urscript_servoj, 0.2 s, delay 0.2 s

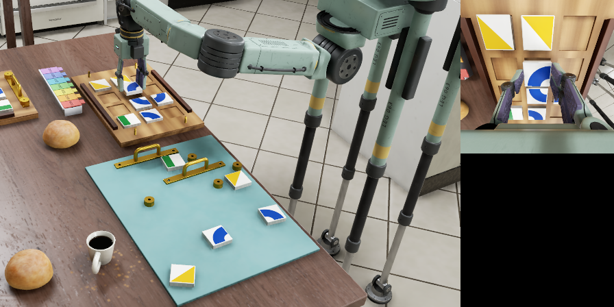R joints -2 102 93 93 78 87 3, 616 -380 53, 0 0 -100, -100 5 0, 49. Torso joints 573. Base. Camera 1369 1022 986, -51 -63 -59, -82 57 11
servoj([-0.0384, 1.7814, 1.6258, 1.6165, 1.3622, 1.5114, 0.0550])
rq_move(151)
set_torso([0.573])
set_base([0.000, 0.000, 0.0000])

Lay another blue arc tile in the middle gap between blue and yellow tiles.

servoj([-0.0361, 1.7765, 1.6309, 1.6159, 1.3669, 1.5067, 0.0547])
rq_move(163)
set_base([0.000, 0.000, -0.0001])
